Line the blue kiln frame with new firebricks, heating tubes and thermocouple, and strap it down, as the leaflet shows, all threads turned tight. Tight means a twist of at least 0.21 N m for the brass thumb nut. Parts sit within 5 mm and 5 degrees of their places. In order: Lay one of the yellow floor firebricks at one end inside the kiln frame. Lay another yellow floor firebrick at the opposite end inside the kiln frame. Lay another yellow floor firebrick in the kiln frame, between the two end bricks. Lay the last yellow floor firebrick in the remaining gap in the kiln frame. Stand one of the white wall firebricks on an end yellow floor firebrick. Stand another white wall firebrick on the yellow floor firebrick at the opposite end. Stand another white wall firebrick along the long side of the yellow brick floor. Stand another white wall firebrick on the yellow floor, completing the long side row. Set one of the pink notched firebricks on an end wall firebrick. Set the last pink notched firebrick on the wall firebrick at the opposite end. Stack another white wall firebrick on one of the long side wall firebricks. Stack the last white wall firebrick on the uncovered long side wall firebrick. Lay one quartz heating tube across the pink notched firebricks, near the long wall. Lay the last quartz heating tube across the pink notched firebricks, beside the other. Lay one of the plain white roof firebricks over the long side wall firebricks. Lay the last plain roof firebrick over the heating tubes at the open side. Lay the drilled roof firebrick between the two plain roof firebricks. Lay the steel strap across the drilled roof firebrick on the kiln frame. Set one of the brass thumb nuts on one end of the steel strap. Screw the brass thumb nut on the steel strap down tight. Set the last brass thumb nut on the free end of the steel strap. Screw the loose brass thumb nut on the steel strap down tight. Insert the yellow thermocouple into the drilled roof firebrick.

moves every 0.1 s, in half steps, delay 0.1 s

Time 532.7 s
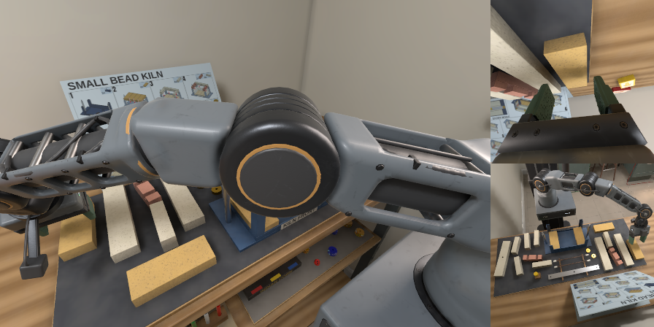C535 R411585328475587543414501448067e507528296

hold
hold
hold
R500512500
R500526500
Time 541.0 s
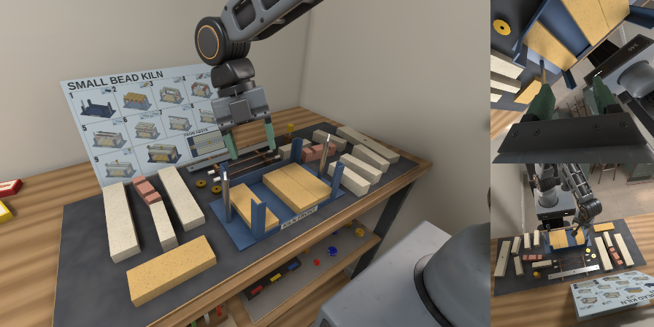C535 R500557341523595478596474492064e552477308

R426512429523556504500
R428522430523556504500
R428532432522556506500
R428538432520554509500
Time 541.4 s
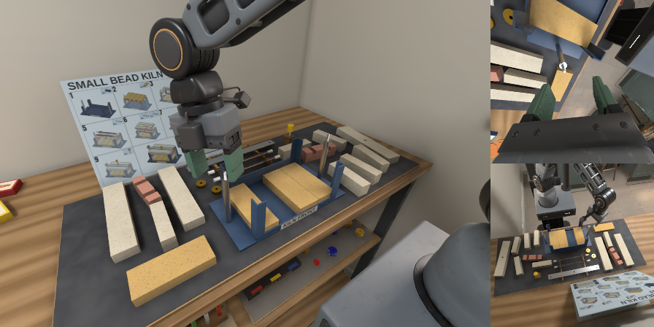C535 R484561326513598488584483449064e548477302

R430548433517552510500
R434558438516552509500
R443570448513546510500
R455582458508536510500
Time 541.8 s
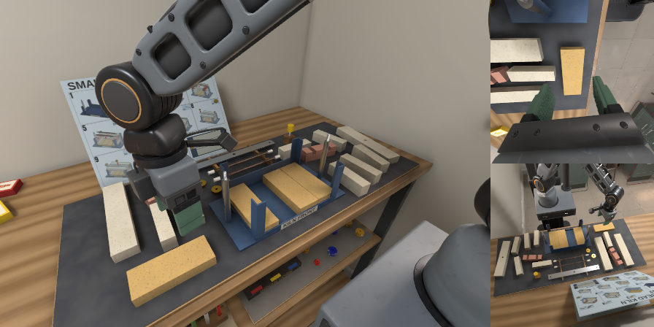C535 R470573312504600497560496420064e540481297

R471578471506522506500
R487562490503510502500
R497538501
R501516503
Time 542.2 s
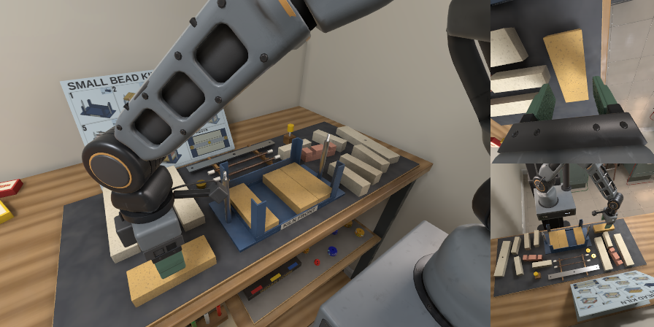C535 R466586309501600500552500414064e532486296

hold
hold
R502512501499500502500
R502526501
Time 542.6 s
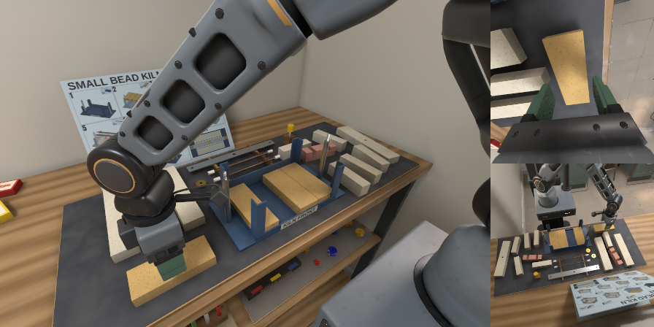C535 R466588309500600500552500414064e532487297

R500532500
R500530500
R500522500
R500512500502500501478
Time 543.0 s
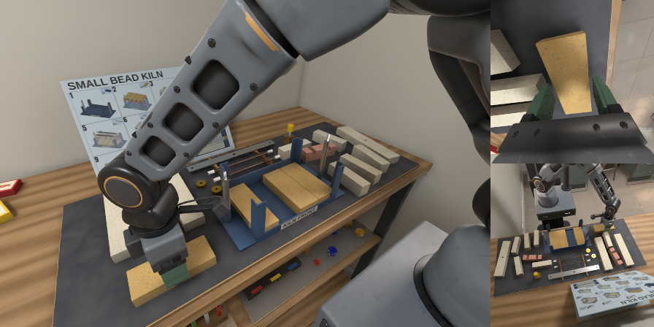C535 R466594309500600500552499414064e529489297

R500506500
hold
hold
hold
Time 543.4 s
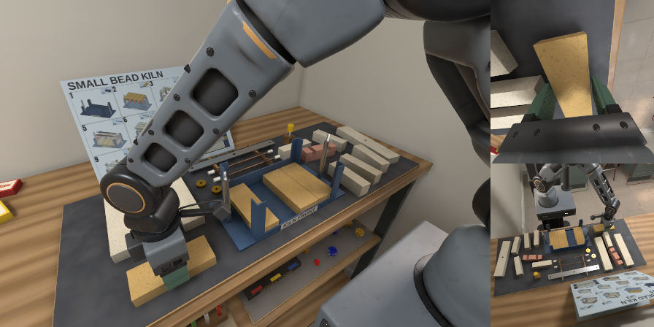C535 R466595309500600500552500414057e529489297

hold
R502496501
R502478501
R500454500
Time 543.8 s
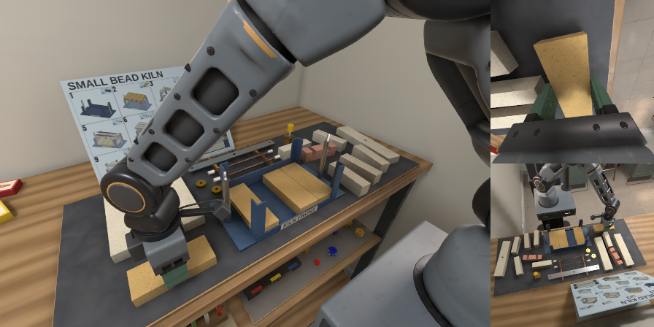C535 R466593309500600500552500414056e530489297

R500422500500498500500
R502398504500496500500
R510388511500490500500
R522388518498482499500
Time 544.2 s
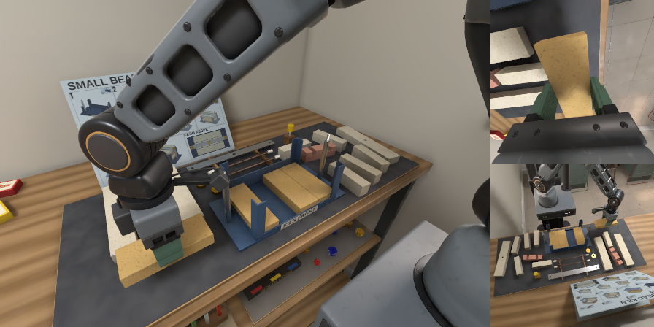C535 R467573310500600500555501416056e539481296

R536398530499468497500
R549410543501454498500
R560432552500444500500
R568452558500438500500
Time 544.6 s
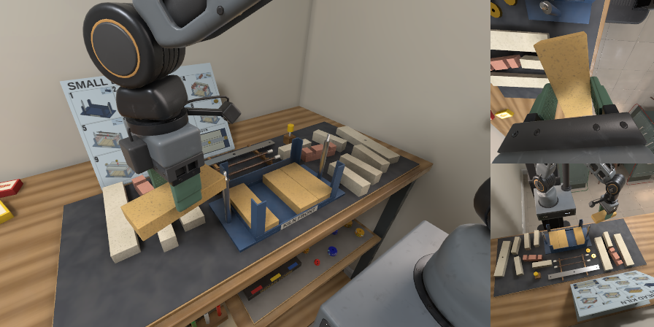C535 R477554318500600500578500438056e553474296

R571472560501434498500
R573488561501432498500
R575504562500432500500
R574514564500432500500
